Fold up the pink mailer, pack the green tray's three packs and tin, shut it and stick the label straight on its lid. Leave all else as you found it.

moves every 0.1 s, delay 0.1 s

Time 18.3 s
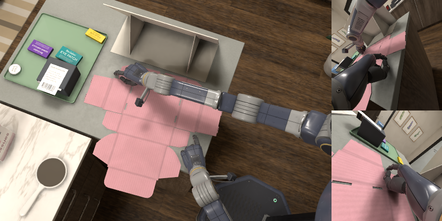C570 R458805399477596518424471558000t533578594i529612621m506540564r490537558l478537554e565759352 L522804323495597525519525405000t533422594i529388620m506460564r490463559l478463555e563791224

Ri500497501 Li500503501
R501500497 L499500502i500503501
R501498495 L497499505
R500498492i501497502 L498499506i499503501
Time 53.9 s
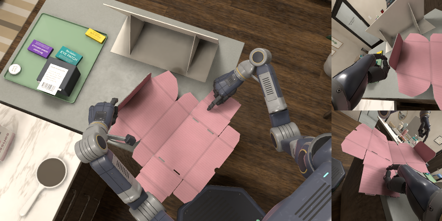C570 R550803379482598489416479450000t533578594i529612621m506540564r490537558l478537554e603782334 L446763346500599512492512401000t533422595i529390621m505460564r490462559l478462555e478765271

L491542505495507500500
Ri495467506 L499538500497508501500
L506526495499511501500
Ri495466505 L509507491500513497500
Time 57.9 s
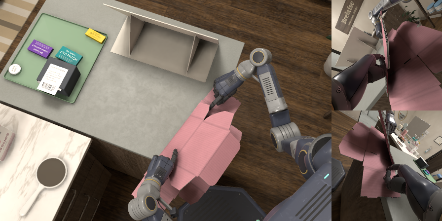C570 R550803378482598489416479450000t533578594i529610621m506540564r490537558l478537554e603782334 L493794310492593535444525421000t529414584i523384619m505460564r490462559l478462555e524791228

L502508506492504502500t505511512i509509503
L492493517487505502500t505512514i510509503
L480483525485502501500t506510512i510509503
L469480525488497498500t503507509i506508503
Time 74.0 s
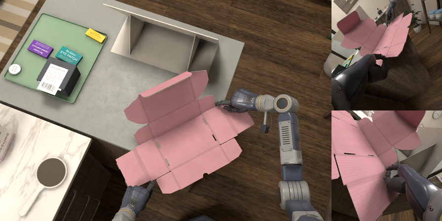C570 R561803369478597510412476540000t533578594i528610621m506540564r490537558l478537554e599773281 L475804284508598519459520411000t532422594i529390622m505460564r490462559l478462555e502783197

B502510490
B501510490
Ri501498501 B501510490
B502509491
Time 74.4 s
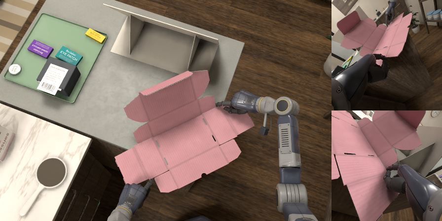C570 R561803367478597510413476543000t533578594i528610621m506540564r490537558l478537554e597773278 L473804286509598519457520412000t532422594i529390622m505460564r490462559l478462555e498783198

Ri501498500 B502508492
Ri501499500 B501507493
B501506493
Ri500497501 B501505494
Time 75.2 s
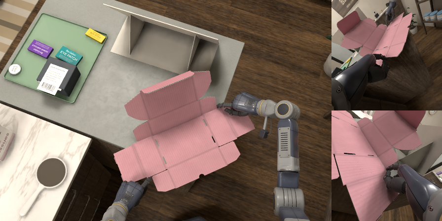C570 R562803366479597511414476546000t533578594i529609621m506540564r490537558l478537554e595773276 L470804287509598518454520414000t532422594i529390622m505460564r490462559l478462555e493783199

B500501498
B501503496
Ri499498500 B501505495
B501506494
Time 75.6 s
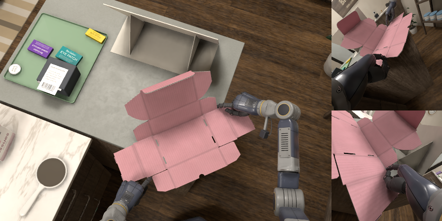C570 R562803366479597511415476546000t533578594i529610621m506540564r490537558l478537554e594773275 L471803288509598518453520414000t532422594i529390622m505460564r490462559l478462555e492783199

B501507493
Ri499497501 B501508492
B502509492
Ri500497502 B502510491
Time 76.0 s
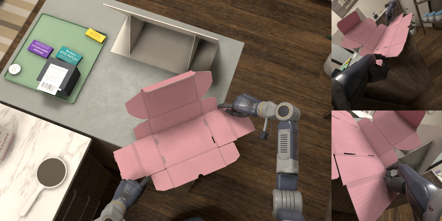C570 R562803365479597512416476548000t533578594i528609621m506540564r490537558l478537554e592773274 L469804289510598518451520415000t532422594i529390622m505460564r490462559l478462555e488783200

B502510490
B502510490
Ri501499501 B502510490
Ri501499500 B501510490
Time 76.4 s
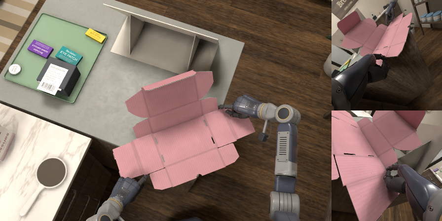C570 R562803364479597513417476551000t533578594i528609622m506540564r490537558l478537554e590773272 L467804291510598518449520417000t532422594i529390622m505460564r490462559l478462555e483783201

B501509490
Ri501499500 B502509491
Ri501499501 B502509491
B501508492
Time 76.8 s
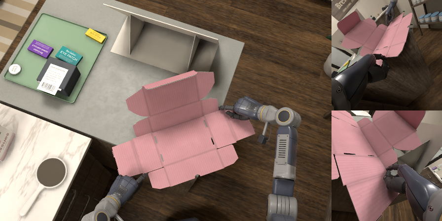C570 R563803362480597513419476553000t533578594i529610621m506540564r490537558l478537554e588773270 L465803292511598517446520418000t532422594i529390622m505460564r490462559l478462555e479783202

B501506494
Ri501500500 B501505495
B501504496
B500503497
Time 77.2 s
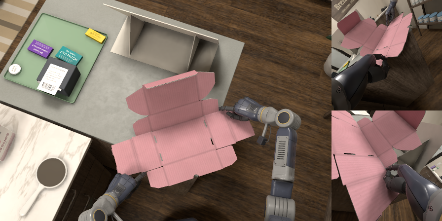C570 R563803361480597513420476555000t533578594i529611622m506540564r490537558l478537554e586773269 L464804293511598517445520419000t532422594i529390622m505460564r490462559l478462555e477783203

hold
Ri500499500
B501501499
R500500499 B501503497
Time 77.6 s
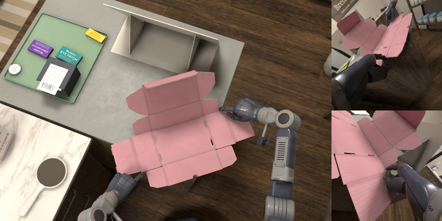C570 R563803361480597513420476555000t533578594i530611621m506540564r490537558l478537554e586773268 L464804293511598517444520419000t532422594i529390622m505460564r490462559l478462555e476783203

Ri499497500 B501505495
B501506494
Ri499496501 B501507493
Ri499496501 B501508492
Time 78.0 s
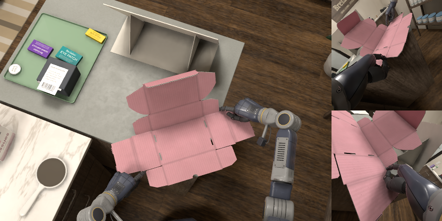C570 R563803361480597514421476556000t533578594i529610621m506540564r490537558l478537554e584773267 L463804294512598517443520420000t532422594i529390622m505460564r490462559l478462555e474783204

Ri499496501 B501508491
B502509491
Ri500496501 B502510491
B502510490
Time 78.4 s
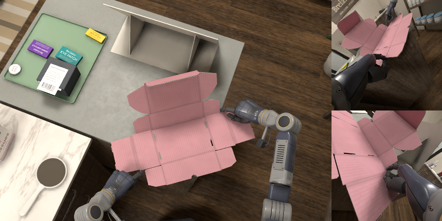C570 R564803359481597514422476558000t533578594i528608621m506540564r490537558l478537554e582773266 L462803296512598517441520422000t532422594i529390622m505460564r490462559l478462555e470783205

B501510489
B502510490
Ri500497502 B502510490
B502509491
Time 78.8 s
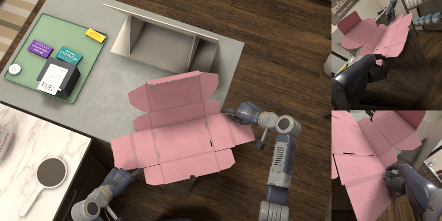C570 R564803358481597515424476561000t533578594i528606621m506540564r490537558l478537554e580773264 L460803298512598516439520424000t532422594i529390622m505460564r490462559l478462555e465783207

Ri500498501 B501508492
Ri501500501 B501508493
Ri501501500 B501507493
Ri501501500 B501505494
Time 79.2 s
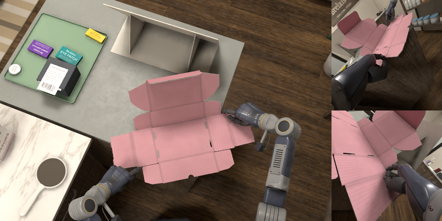C570 R564803357481597515426476563000t533578594i528608622m506540564r490537558l478537554e577773262 L459804299513598516437520425000t532422594i529390622m505460564r490462559l478462555e462783208

Ri501501500 B501504496
Ri501502499 B501503497
hold
Ri501502499
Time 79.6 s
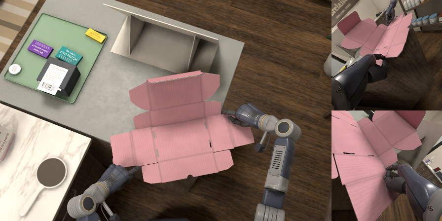C570 R564804356482597515427476564000t533578594i529609622m506540564r490537558l478537554e577773262 L458804300513598516436520426000t532422594i529390622m505460564r490462559l478462555e460783209

B500502499
B500503497
L499500499500500499500 B500505495
B501506494
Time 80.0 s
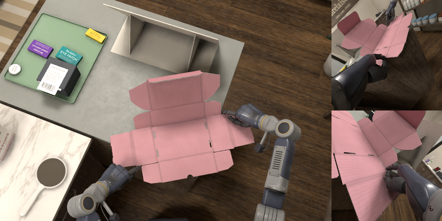C570 R565804356482597516427476564000t533578594i529611621m506540564r490537558l478537554e576773261 L458804300513598516435520427000t532422594i529390622m505460564r490462559l478462555e459783209

Ri500499500 B502507493
Ri499499500 B502508492
B501509491
B501509491
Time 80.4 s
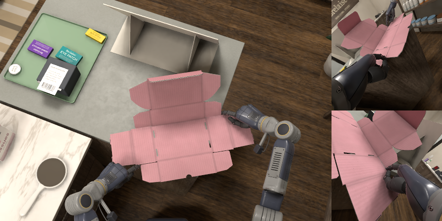C570 R565804355482597516428476566000t533578594i529610621m506540564r490537558l478537554e574773260 L457804302514598515434521428000t532422594i529390622m505460564r490462559l478462555e456783211

B502509490
B502510490
B502510490
B502510490
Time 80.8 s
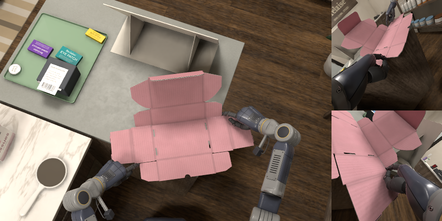C570 R565804354483597516430476568000t533578594i528610621m506540564r490537558l478537554e571773258 L456804304515598515432521430000t532422594i529390622m505460564r490462559l478462555e452783213

B501509490
B501509491
B501508493
B501507494
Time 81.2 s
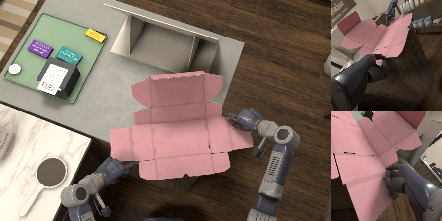C570 R565803352483597517432476570000t533578594i528610621m506540564r490537558l478537554e569773257 L454804305515598514430521432000t532422594i529390622m505460564r490462559l478462555e448783215

B501505494
B501504495
B501503497
hold
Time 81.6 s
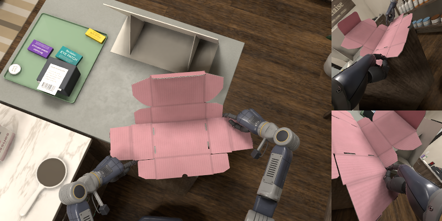C570 R565804352484597517433476571000t533578594i528610621m506540564r490537558l478537554e567773256 L454804307515598514429521433000t532422594i529390622m505460564r490462559l478462555e446783216

hold
B500501499
B500503497
B501505495
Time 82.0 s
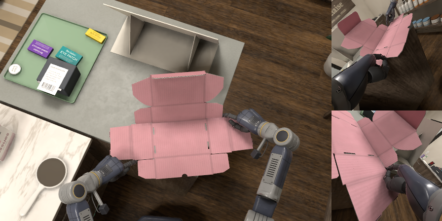C570 R565804352484597517434476571000t533578594i528610621m506540564r490537558l478537554e567773256 L454804307515598514428521433000t532422594i529390622m505460564r490462559l478462555e446783216

B501506494
B501507493
B501508492
B502509491
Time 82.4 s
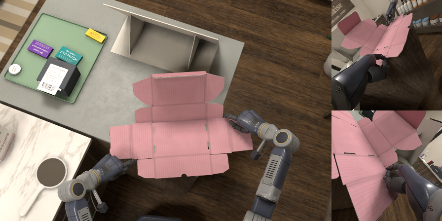C570 R565804351484597518435476572000t533578594i528610621m506540564r490537558l478537554e565773255 L453804308516598514427521435000t532422594i529390622m505460564r490462559l478462555e443783217

B502510490
B502510490
B502510490
B502510490
